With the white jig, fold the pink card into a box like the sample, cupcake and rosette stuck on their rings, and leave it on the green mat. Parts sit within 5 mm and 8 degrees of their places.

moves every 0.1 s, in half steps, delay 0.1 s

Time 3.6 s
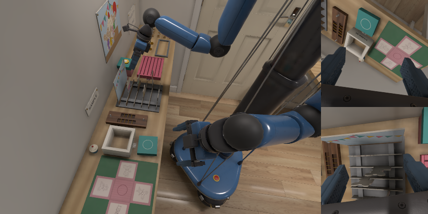C551 R475634429462591482500519598094e573597421 L524622311459587527511534407094e619595322

hold
B502501496
B506504485
B512508470
B517512457
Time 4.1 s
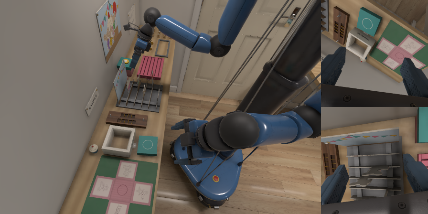C551 R476634432462591483503519598094e573597421 L521621313460587528508534406094e617595321

B522514446
B526516437
B529517431
B529518429
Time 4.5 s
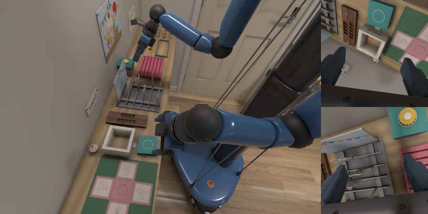C551 R481634446460591490520519596094e575597419 L504621321466587535492534406094e602595313

B528517430
R501500502 B526516435
B524514442
B520512452
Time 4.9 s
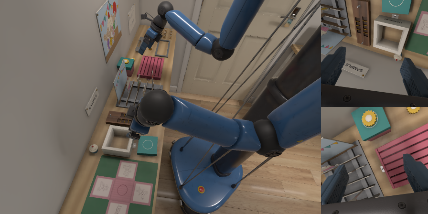C551 R490634462459591499539519590094e576597416 L486622335474587541473534410094e580595307

B514509464
B508506478
B503502491
hold
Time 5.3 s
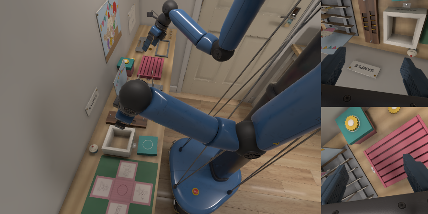C551 R494634469459591503548519586094e576597414 L479622342478587544464534413094e568595305

hold
hold
hold
hold
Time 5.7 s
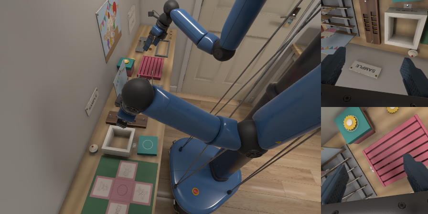C551 R495634469458591503548519586094e577597414 L480621343478587543464534413094e568595305

R497502499 L497502499
R500510500e500512500 L500512500e500512500
R503526501e500528500 L503526501e500528500
R503540501e500540500 L503538501e502540499
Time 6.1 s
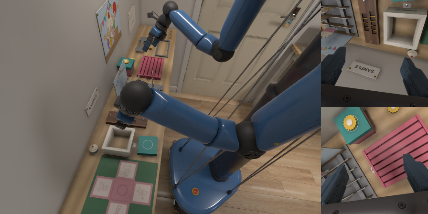C551 R495636469459591503548519586094e576598414 L479624342478587544464534413094e567596305

R500546500e502542499 L500544500e502542499
R500542500e500540500 L500542500e500540500
R500530500e498538501 L499532498e498538501
R500512500 L500514500
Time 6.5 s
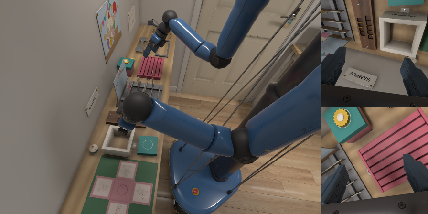C551 R495646469459591503548519586094e577607414 L479633343478587544464534413094e568605305

hold
hold
hold
hold
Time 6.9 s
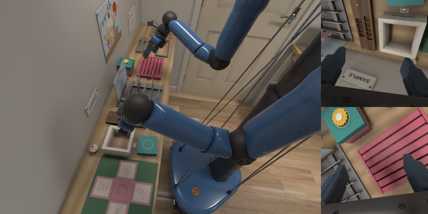C551 R495646469459591503548519586094e576609414 L479634343478587544464534413094e567608305

R485504518506498504460 L492504496494512508460
R468506536511498509460 L483510493487528519460
R451508556515496514460 L472514492480542528460
R440514573521496518500 L466516492472554535460
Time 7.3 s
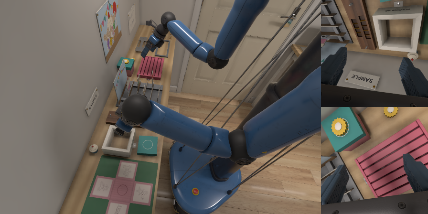C551 R490647474454589507546516587089e575609416 L477635341475588541449524418083e567607305

R436522580524496522468 L463516491468560536468
R435530578527494523500 L465518489466562537500
R442544568527494523500 L465518489466562537500
R454554553523496520500 L463518489463562533500
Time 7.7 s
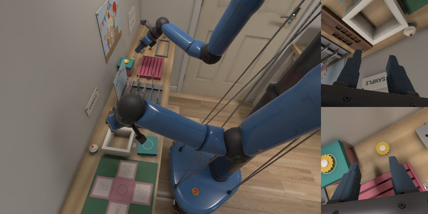C551 R476653492441578520540507591050e568608422 L469639339468589533415488448044e564607306

R475550532518498515500 L463520489460562532500
R490540514512498511500 L465520489459562530500
R497522505506498506500 L466520488459562528500
L465518489456562527500
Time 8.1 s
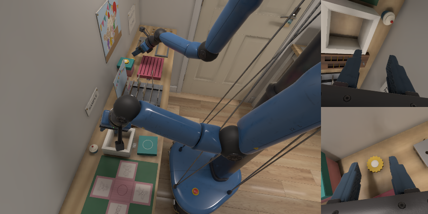C551 R471663498433569527538500593050e565607426 L460644337460589523409459500044e562606308

L465520489456562525500
L467522490455562523500
L467522490453562522500
L467522490450562521500
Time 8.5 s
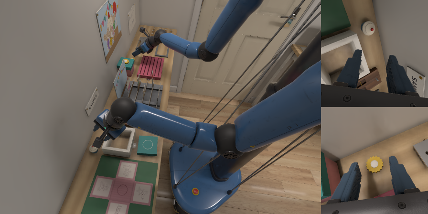C551 R471663498432569527537500593050e565607426 L453649335452587514431453556044e559605309

L469524489449560519500
L472526490451558516500
L476528491451556516500
L481528494452552514500
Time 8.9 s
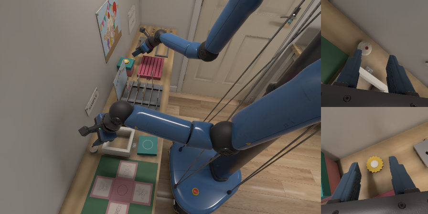C551 R471664498432569527537500593050e565607426 L446655333445583505472476593044e556604310

L490524495463540508500
L495516497475526506500
L499508498486512503500
L502502499496504501500
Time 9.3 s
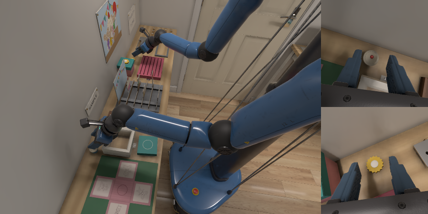C551 R471664498432569527537500593050e565607426 L443659332440580500499500600044e555604311

L500498500
hold
hold
hold
R484514503 L491518499
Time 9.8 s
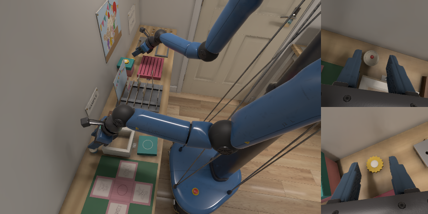C551 R471664498432569527537500593050e565607426 L443659332440580500499500600044e556604311

R469530508 L482540497
R463544510 L478556497
R465552509 L480562498
R478544505 L489550499
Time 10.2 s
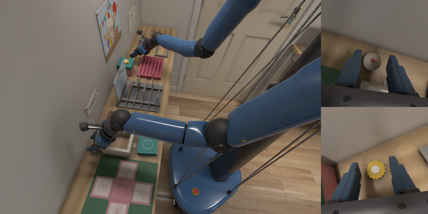C551 R466669499432568527537500593050e560605430 L440667331440580499499500600044e551602312

R494532502 L498534501
R502516499 L503516501
hold
L502498499
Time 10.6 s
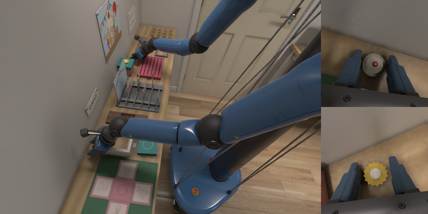C551 R463677500432569527537500593050e555602434 L439676331440580499499500600044e546600313

R501498502500500500489 L500500500500500500490
L500500500
hold
hold
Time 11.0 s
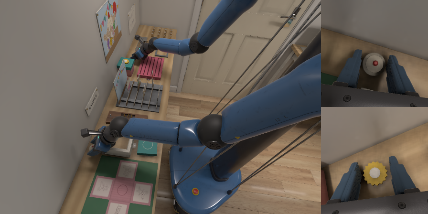C551 R463677500432569527537500593050e555602434 L439675331440580500499500600044e547600313

hold
hold
R499500498500500500497
hold
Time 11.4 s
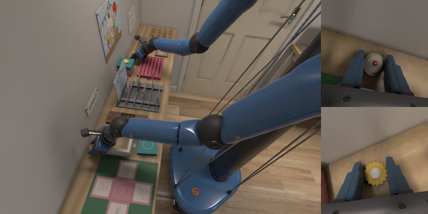C551 R463677500432568527537500593039e555602434 L439675331440580500499500600034e547600313

R500500500 L500500500500500500497
L500500500500500500496
L500498500500500500509
hold
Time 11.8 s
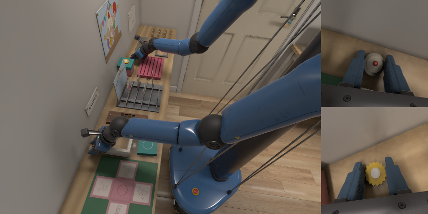C551 R463677500432569527537500593037e555602434 L439675331440580500499500600034e547600313

L500498500500500500490
hold
hold
R501496502 L500498500
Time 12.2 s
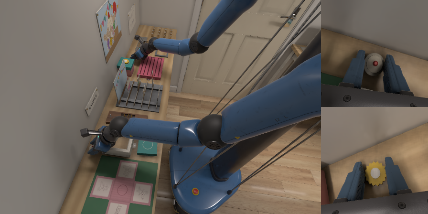C551 R463677500432569527537500593037e555602434 L439675331440580500499500600032e547600313

L500498500500500500503
hold
hold
hold
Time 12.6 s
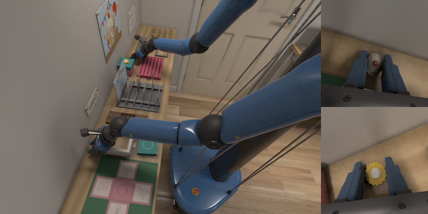C551 R463677500432569527537500593037e555602434 L439675331440580500499500600027e547600313

hold
hold
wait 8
R500496500 L500490500
R500492500 L502478499
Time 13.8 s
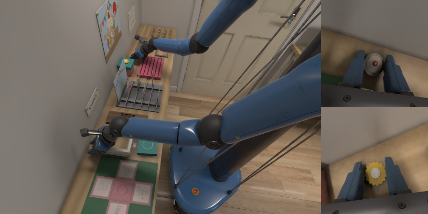C551 R463677500432569527537500593037e555602434 L439675331440580500499500600034e547600313

R502490499 L503460497500496500500
R501488497 L508442491500492500500
R501474497500498500500 L520426479500488500500
R501458496500492500500 L535422465500484500500
